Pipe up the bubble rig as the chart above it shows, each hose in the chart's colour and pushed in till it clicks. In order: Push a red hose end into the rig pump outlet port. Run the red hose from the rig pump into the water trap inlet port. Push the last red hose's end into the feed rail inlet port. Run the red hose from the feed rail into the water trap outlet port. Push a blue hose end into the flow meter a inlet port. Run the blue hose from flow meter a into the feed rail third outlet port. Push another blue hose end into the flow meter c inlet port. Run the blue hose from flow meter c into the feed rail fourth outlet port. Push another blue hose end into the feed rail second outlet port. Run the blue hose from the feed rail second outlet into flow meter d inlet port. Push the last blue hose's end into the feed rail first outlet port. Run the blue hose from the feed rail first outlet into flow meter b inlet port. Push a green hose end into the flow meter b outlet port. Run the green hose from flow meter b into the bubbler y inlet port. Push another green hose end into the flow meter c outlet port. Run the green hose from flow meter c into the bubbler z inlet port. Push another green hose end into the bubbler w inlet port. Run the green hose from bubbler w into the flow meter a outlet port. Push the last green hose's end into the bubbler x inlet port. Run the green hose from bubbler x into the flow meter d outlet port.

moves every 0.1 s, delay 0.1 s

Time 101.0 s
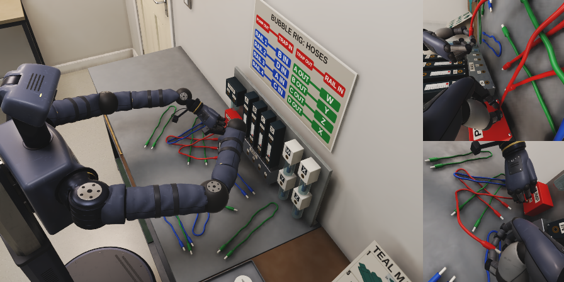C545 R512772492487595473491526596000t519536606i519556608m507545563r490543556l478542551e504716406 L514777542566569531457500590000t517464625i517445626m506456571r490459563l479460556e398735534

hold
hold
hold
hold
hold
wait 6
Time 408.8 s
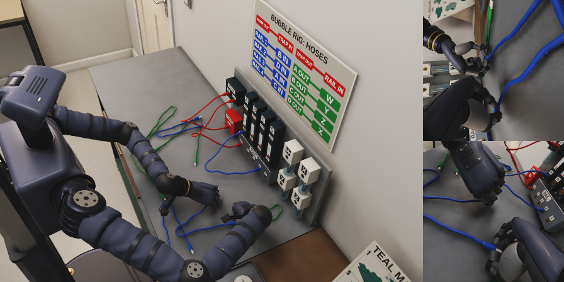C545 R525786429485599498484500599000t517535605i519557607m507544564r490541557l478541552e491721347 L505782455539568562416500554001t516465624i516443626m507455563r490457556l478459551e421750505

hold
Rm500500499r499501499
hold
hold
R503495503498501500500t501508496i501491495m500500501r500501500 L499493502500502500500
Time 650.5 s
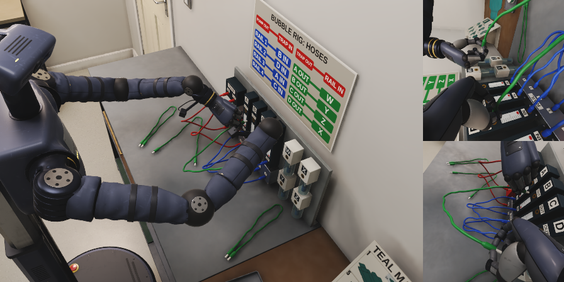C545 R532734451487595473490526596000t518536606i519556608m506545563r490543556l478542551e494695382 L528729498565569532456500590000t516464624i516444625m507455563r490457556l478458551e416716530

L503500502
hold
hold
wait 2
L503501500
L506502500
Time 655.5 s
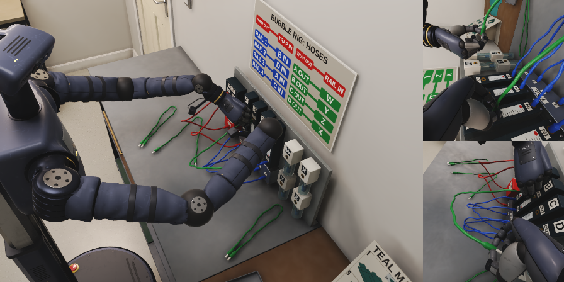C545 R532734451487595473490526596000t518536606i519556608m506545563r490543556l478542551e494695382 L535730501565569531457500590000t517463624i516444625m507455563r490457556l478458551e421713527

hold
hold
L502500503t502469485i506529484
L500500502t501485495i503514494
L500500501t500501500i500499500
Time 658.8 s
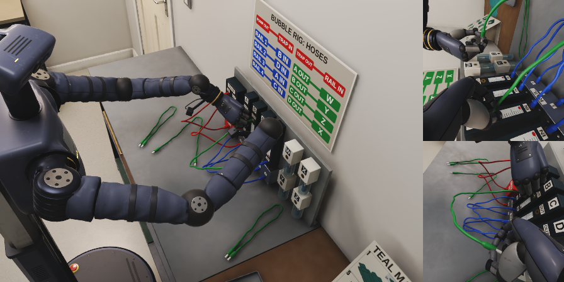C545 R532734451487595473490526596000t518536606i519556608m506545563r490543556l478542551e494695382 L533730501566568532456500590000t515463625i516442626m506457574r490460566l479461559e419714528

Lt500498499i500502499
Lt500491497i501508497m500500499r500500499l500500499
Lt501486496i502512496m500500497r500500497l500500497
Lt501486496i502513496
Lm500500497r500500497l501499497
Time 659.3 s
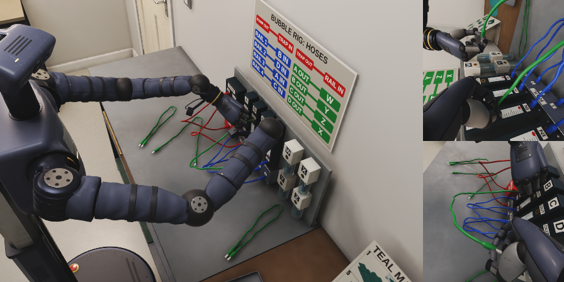C545 R532734451487595473490526596000t518536606i519556608m506545563r490543556l478542551e494695382 L533730501566568532456500590000t516462625i516443626m506457572r490460564l479461557e419714528

Lm500500497r500500497
L500500500m500500497r500500497l501499498
Lm500500497r500500497l500500498
hold
Lm500500497r500499497l500500498
Rt503515493i503485491 L501500501t502477491i504522491m500500497r500499498l500499499
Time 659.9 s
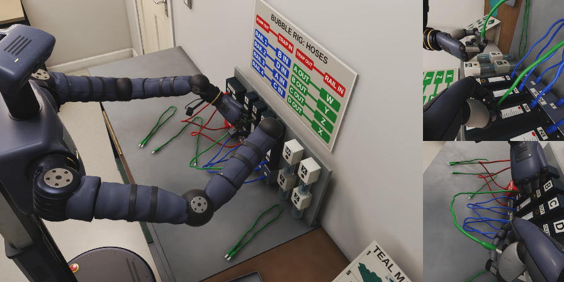C545 R532734451487595473490526596000t518536606i519556608m506545563r490543556l478542551e494695382 L533730501566568532456500590000t516462625i516444626m506456567r490459559l479460553e419714528

L502500502t504464482i507534482m500499498r500499499l500499499
L503500503t505458476i508539475m500499498r500499499l500499499
L504500503i508539475m500499498
L505500504r499499499
L505500504t505459476r499499499
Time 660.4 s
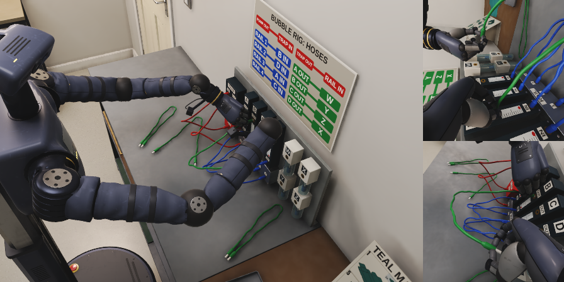C545 R532734451487595473490526596000t518536606i519556608m506545563r490543556l478542551e494695382 L533730501565569532456500590000t516460625i517445626m506455564r490458557l478459552e420714528

L505500505m500500499l500500499
hold
L505500504
hold
hold
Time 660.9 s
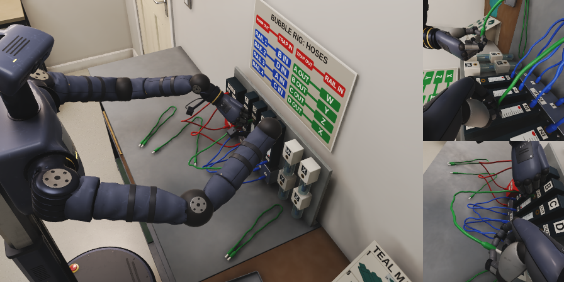C545 R531734451487595473490526596000t518536606i519556608m506545563r490543556l478542551e494695382 L533730501565569531457500590000t516460625i517445626m506455563r490457556l478458551e420714528

hold
L506499505
L507499506
L509499507
L510500508
L511500509
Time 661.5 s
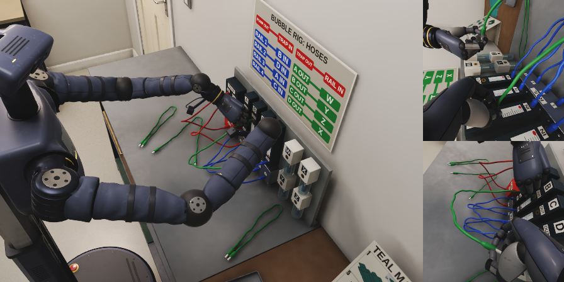C545 R531734450487596473490526596000t518536606i519556608m506545563r490543556l478542551e494695382 L534730501565569531457500590000t516460625i517445626m506455563r490457556l478459551e420713528

L512501509
L510500509
L511500511
hold
hold
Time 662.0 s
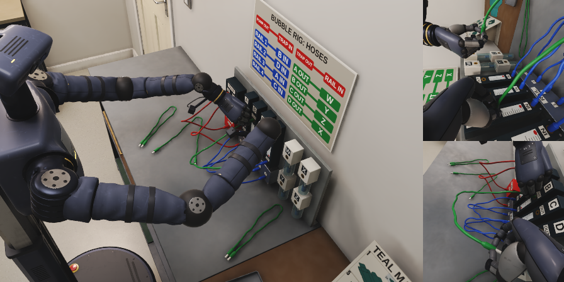C545 R531733450488596473490526596000t518536606i519556608m506545563r490543556l478542551e494695382 L535730502565569531457500590000t517460625i517445626m506455563r490457556l478459551e421713527

hold
hold
L505500506t504460477i506538476
L501500502t502474487i504526486m500501503r500500502l500501501
L500500501t500497497i500504497m500501504r500502506l501502506
L499500500t499511500i498491500m500501510r500502508l501502505
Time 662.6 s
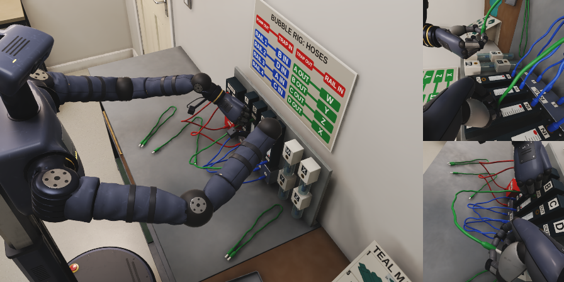C545 R532734451487595473490526596000t518536606i519556608m506545563r490543556l478542551e494695382 L535730501565569531456500590000t516460625i517445626m506455563r490457557l478459551e421713528

Lt499512500i498490500
L498498499t499512500i498490500r500501503l500500502
L494492497t499504500i499496500m500500502r500500502
L489485495l500500502
L481478492i500501500
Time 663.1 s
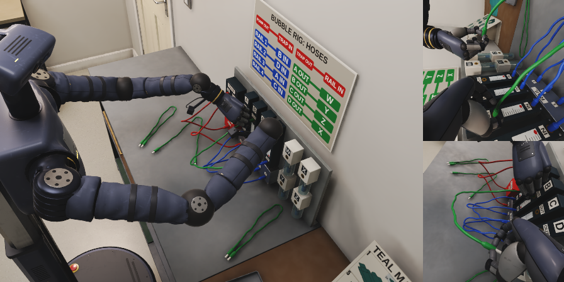C545 R532734451487595473490526596000t518536606i519556608m506545563r490543556l478542551e494695382 L533728501566568532456500590013t515473624i515433625m506456574r490460565l478461557e419713529

L473475488t500499500l501500502
L465476483
L460480481
L462487482
L468493485
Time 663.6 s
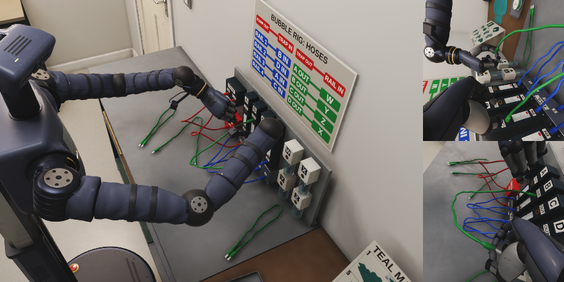C545 R532734451487595473490526596000t518536606i519556608m506545563r490543556l478542551e494695382 L518717494566568532456500590012t515472624i515434625m506456574r490459566l479461559e414714534

L477497489
L486499493
L493500497
hold
hold
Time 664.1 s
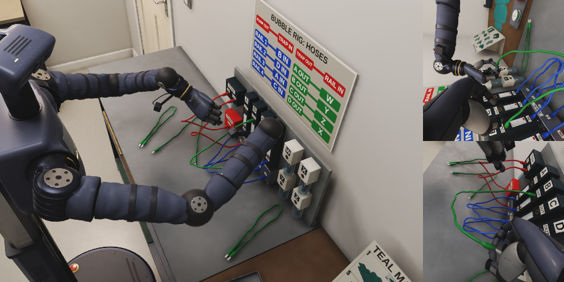C545 R532734451487595473490526596000t518536606i519556608m506545563r490543556l478542551e494695382 L507715488566568532456500590012t515472624i515434625m506456574r490459566l479461559e410715537

hold
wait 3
R500500501 B500500499
R499500503 L501500498 B500500497
R499500504 L502500496500501500500 B500500493
R499500505500499500500 L502500494500502500500 B500500489
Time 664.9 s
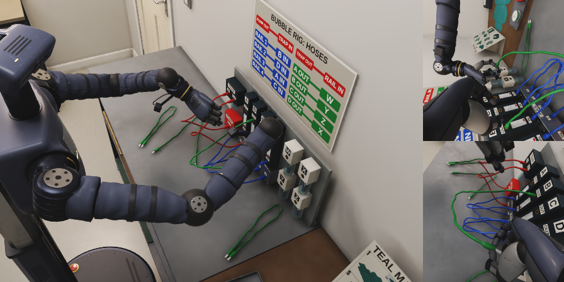C545 R532734451487595473491526596000t518536606i519556608m506545563r490543556l478542551e493695382 L508715487566568531457500590012t515472624i515434625m506456574r490459566l479461559e411715536

R499500506 L503500493 B500500486
R498500509500498500500 L503500493500501500500 B500500484
R498500513500498500500 L503499494500501500500 B500500482
R497499516500497500500 L502499494 B500500480
R497499518500496500500 L501500495500501500500 B500500478
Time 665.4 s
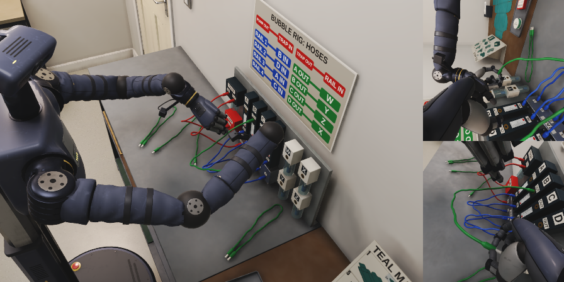C545 R533734447486595473493526596000t518536606i519556608m506545563r490543556l478542551e491695380 L513715476568568526464500593012t515472624i515434625m506456574r490459566l479461559e418715533

R496500520500496500500 L501501496 B500500477
R496500521500496500500 L501500497500501500500 B500500478
R496500523500496499500 B500500478
R496500524500496499500 L499500501 B500500479
R496500523500496500500 L499500502 B500500480
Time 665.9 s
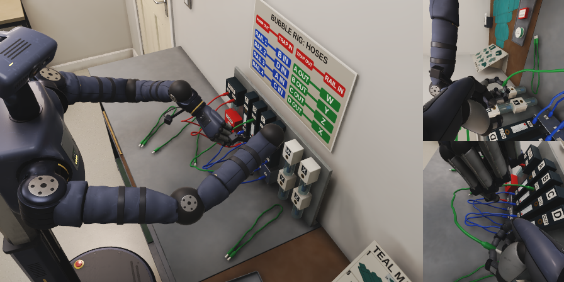C545 R533734445486595473494526596000t518536606i519556608m506545563r490543556l478542551e488693382 L517715462570568519474500596012t515472624i515434625m506456574r490459566l479461559e428715527

R496499522500496500500 L499500503 B500500483
R496499520500496500500 L499500504500499499500 B500500485
R497500519500497500500 L498500505 B500500488
R497500516500497500500 L498499506500499500500 B500500491
R497499513 L498499507 B500500495
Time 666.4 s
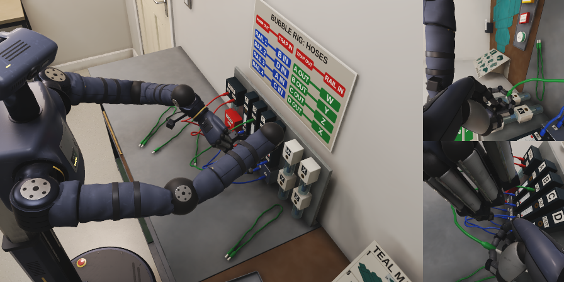C545 R533734447486595473493526596000t518536606i519556608m506545563r490543556l478542551e484690387 L519715456572568516478500598012t515472624i515434625m506456574r490459566l479461559e434715525

R498500511500498500500 L498500508500498500500
R499500509 L498500507
R499500507500499500500 L498500506500499500500
R499499504500499499500 L499500504500499500500
hold
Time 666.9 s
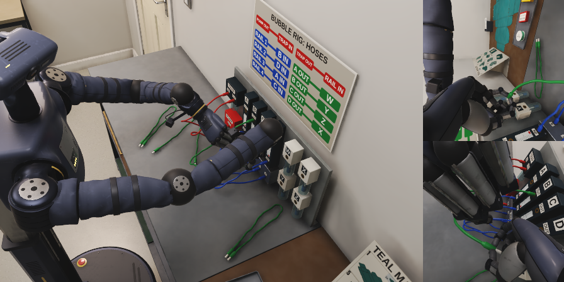C545 R532734451487595473491526596000t518536606i519556608m506545563r490543556l478542551e482688392 L518715459571568517476500597012t515472624i515434625m506456574r490459566l479461559e433715527

R500500499
hold
hold
R499501500t502514492i503485489 L500501500
R498506498501498500500 L499505497500499500500
R497512494503496500500 L497512492
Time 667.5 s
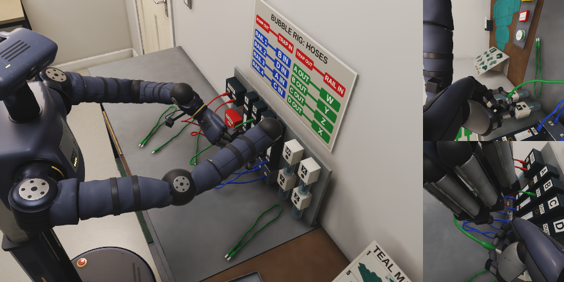C545 R532735451488595473490526596000t518536606i519555608m506545563r490543556l478542551e482689392 L518716459571568518476500597012t515472624i515434625m506456574r490459566l479461559e432716526

R495521490504495501500 L496520487500498500500
R494528486506493501500 L495527483500496500500
R492536484507490502500 L494534479500495500500
R491542482508488503500 L493539476500495500500
R490544481509488503500 L492541475500494500500
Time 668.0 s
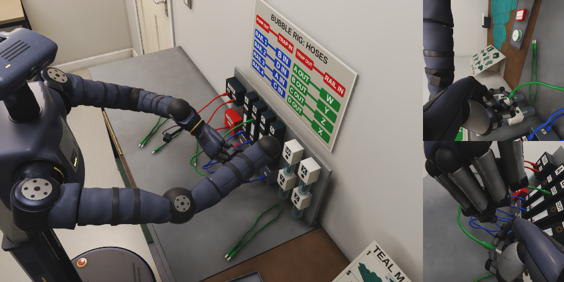C545 R529747446489597480479518596000t519536606i519555608m506545563r490543556l478542551e482698384 L516727452570568521471500596012t515472624i515434625m506456574r490459566l479461559e431723522

R490543481509489503500 L492542475500494500500
R491537483507490503500 L492542475500495500500
R493530487506492502500 L492540476500495500500
R495521492504494501500 L493535479500495500500
R497514494502496501500 L494528483500496499500
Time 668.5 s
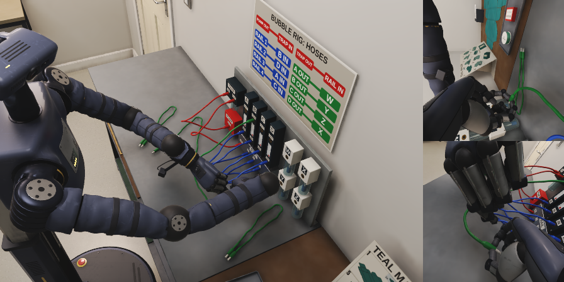C545 R525768437487599492460502592000t519536606i519555608m506545563r490543556l478542551e478710379 L512750439567569528461500592012t515472624i515434625m506456574r490459566l479461559e426736509

R498506497 L496520488
R499502499 L497513493500498500500
L499506496
hold
hold
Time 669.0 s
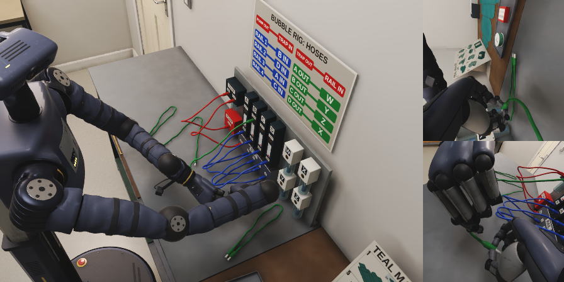C545 R524772435486599493457500590000t519536606i519555608m506545563r490543556l478542551e478711380 L510759433566568532456500590012t515472624i515434625m506456574r490459566l479461559e422742502

hold
L503502500501501499500
L507506499501501498500
L513511497502501497500
L516515496502501496500
L515516497501501496500
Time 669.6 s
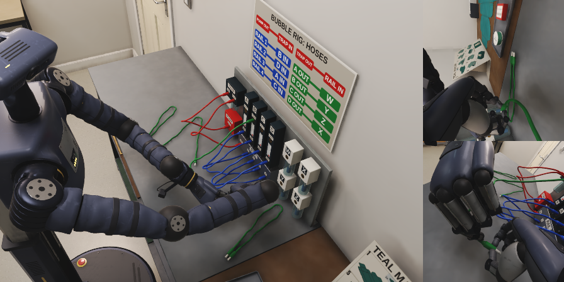C545 R524772435486599493457500590000t519536606i519555608m506545563r490543556l478542551e478711380 L513762433568566532457500590012t515472624i515434625m506456574r490459566l479461559e423742501

L511515500501501498500
L506511502
L503506502
hold
hold
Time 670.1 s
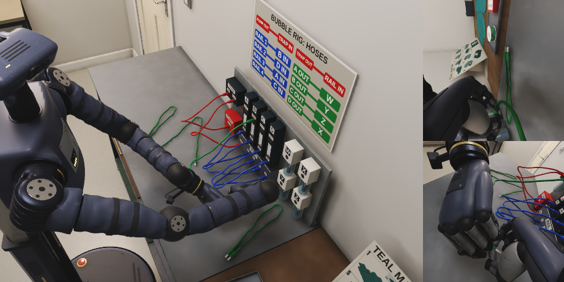C545 R524772435486599493457500590000t519536606i519555608m506545563r490543556l478542551e478711380 L519769433570563533458499591012t515472624i515434625m506456574r490459566l479461559e424742499

hold
Lt500496500i500504500
L501499499
Lt500496500i500505500
Lt500496500i500505500
Lt500496500i501505500
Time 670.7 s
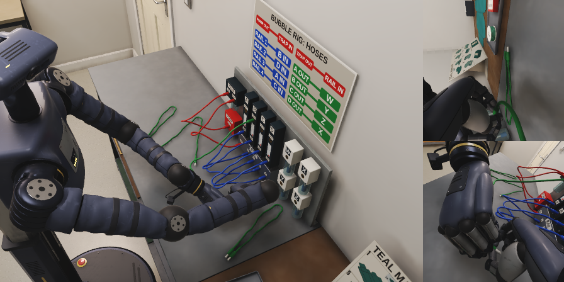C545 R524772435486599493457500590000t519536606i519555608m506545563r490543556l478542551e478711380 L519769433570563533458500591005t515468624i515439625m506456574r490459566l479461559e424742498

Lt500496500i501505500
Lt500496500i500501500
Lt500496499i501504499
Lt500492497i501508497m500500498r500500498l500500498
Lt500493497m500500497r500500497
Lt500494498i501506498m500500497l501500497
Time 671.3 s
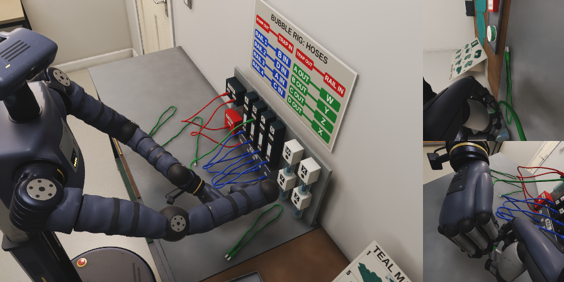C545 R524772435486599493457500590000t519536606i519555608m506545563r490543556l478542551e478711380 L519769432570563533458500591001t516465624i516443625m506456573r490459565l479461558e424742498

Lt500490497i501510497m500500497r500500497
Lt501488496i502511496m500500497r500500497l501499498
Lt501487496i502512496m500500497l500500498
Lm500500497r500500497l500500498
Lm500500497l500500498
hold
Rt500511495i502488493 Lm500500497r500499497l500499498
Rt500504499i501496498
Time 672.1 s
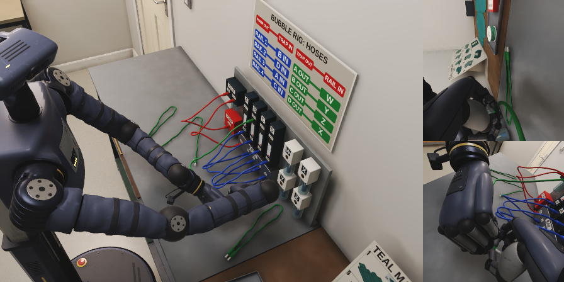C545 R524772435486599493457500590000t519536606i519555608m506545563r490543556l478542551e478711380 L519769432570563533458500591000t516465624i516443625m507456566r490460559l479460553e424742498

Rt500499500i499500500
Rt500498499i498502499 Lt499488496i502513495m500499498r500499499l500499499
Rt500497500i499503499
Rt500496501i499504500 Lr500498499
Rt499492501i499509500m500499505r500500503l500498504 Lt501487496i502512496
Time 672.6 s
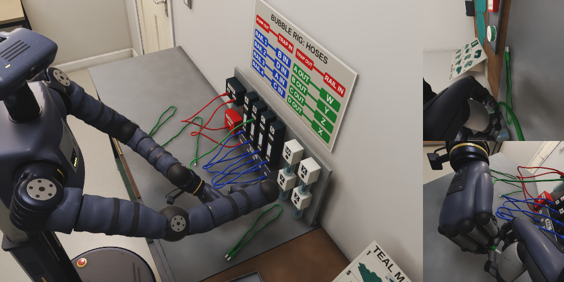C545 R524772435486599493457500590004t519533606i518558607m506545563r490543556l478542551e478711380 L519769432570563533458500591001t515465624i516444625m507455563r490458556l478459551e424742498

Rt499496500i499510500m500499506r500499504l500499503 L500500500
Rt499499499i499509500m500500506r500498507l501498505
Ri500502500m500500506r500499504l500500503
Ri500498500m500500505r499501503l500500503
Rr500500502l500500502
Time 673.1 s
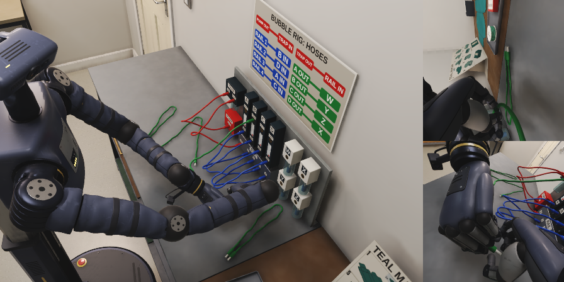C545 R524772435486599493457500590014t518528607i517569607m506544570r490541562l478540556e478711380 L519769433570563533458500591001t514465624i516444625m507455562r490457556l478458551e424742498

R500498500m500500502r500500502
R502493501l500500501
R505486501i500499500r500499501l501500501
R508477499501500499500r500499501
R511472492502500497500r500499501 Lt503487496
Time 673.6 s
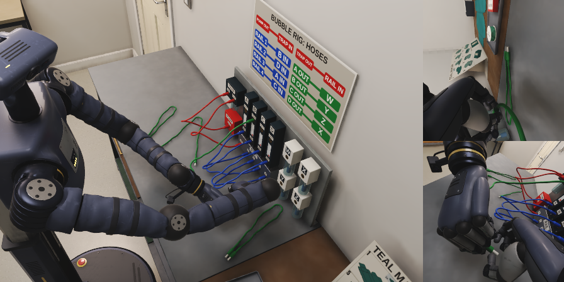C545 R525769436486599493457500590012t518528606i517566607m506544574r490541565l478540558e479709381 L519769432570563533458500591001t514465624i516444625m507455562r490457556l478458551e424742498

R516478474503500494500l500499501e505493472
R520487458504500491500e502497460 L500499499
R522490452506499489500 L500493499
R523489457507497487500 L502486501499499501500
R522486471507496485500 L511481506498499502500
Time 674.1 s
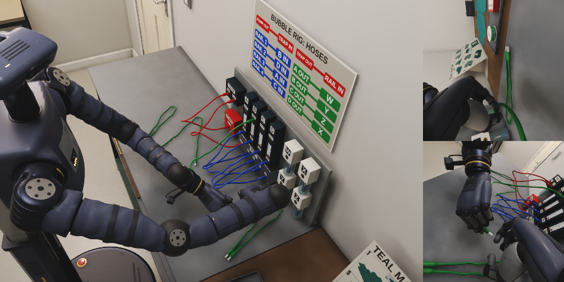C545 R535759421499600500456500590012t517528606i517566607m506544574r490540566l479539560e480707365 L519768432570563533458500591001t515465624i516444625m507455562r490457556l478458551e424741498

R521484487508494484500 L521482512499499503500
R520483497508493485500 L534487518499499503500
R520482502508493485500 L543493521499499503500
R519482504509493485500 L547498522t504485495i502513495
R519483504510492486500 L545500521499500501500t504482494i503515494
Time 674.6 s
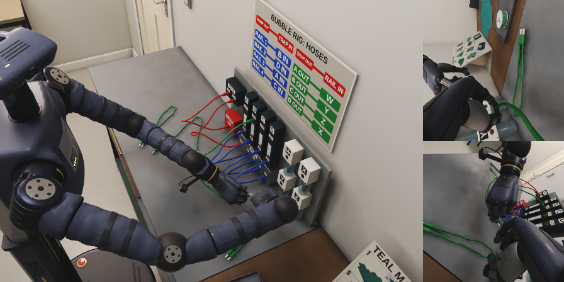C545 R547750414526595516447500585012t517528606i517566607m506544574r490540566l479539560e479706357 L533760439567567533457499590001t515465624i516444625m507455562r490457556l478458551e434733500

R519483503510492486500 L539502519t504479492i503518492
R518483504510492486500 L531502515t504477491i504521491
R518483504511492486500 L521502511t504475489i505523489
R519483504511493487500 L514501506t504472488i505525487
R517486503510494489500 L507501503t503480492i503519492
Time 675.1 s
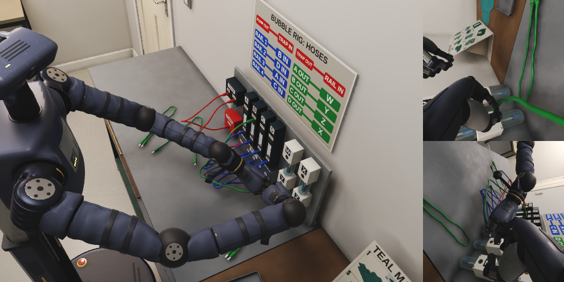C545 R558740417545581539435500576012t517528606i517566607m506544574r490540566l479539560e481703359 L552761448566568532457500590000t516465624i516444625m507455562r490457556l478458551e443722496

R513488503508495491500 Lt503488496i502511496
R509492502506496494500
R506494501504497496500
R503498500 Lt502487496
hold
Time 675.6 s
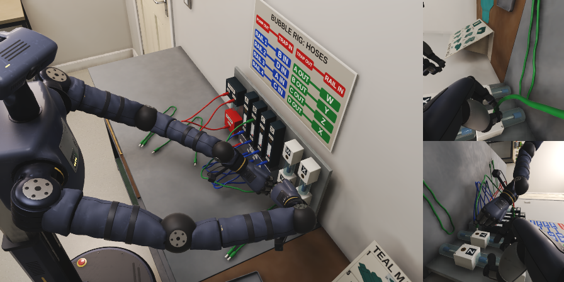C545 R565734419551567553428500570012t517528606i517566607m506544574r490540566l479539560e483697365 L554762449566568532457500590001t516465624i516444625m507455562r490457556l478458551e444721495

R500500500
hold
hold
L503500501
L506501502
L506501502
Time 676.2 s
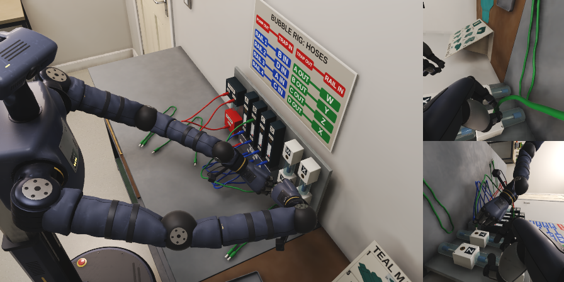C545 R565734419552567553428500570012t517528606i517566607m506544574r490540566l479539560e483696366 L554762449566568532457500590001t516465624i516444625m507455562r490457556l478458551e444721495

L505501502
L505500502
L504500502
L503500502
L503499501
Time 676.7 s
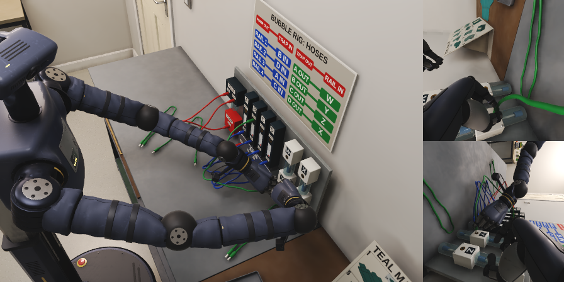C545 R565734419552567553428500570012t517528606i517566607m506544574r490540566l479539560e483696366 L557762451566568532457500590001t516465624i516444625m507455562r490457556l478458551e446719493

L502499501
hold
L501500501
L501500500
hold
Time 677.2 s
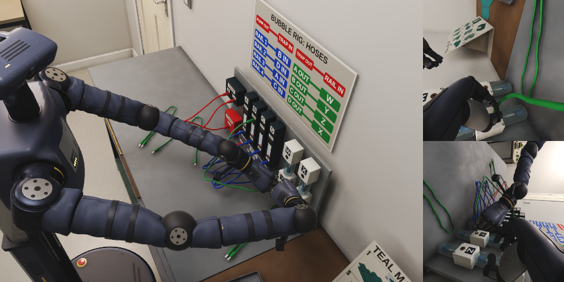C545 R565734419552567553428500570012t517528606i517566607m506544574r490540566l479539560e483696366 L558762451566568532457500590001t516465624i516444625m507455562r490457556l478458551e447718493

hold
L500499501t501485495i502513495
L501498502i502514494
L502498502t501484494i502515494
L503499503
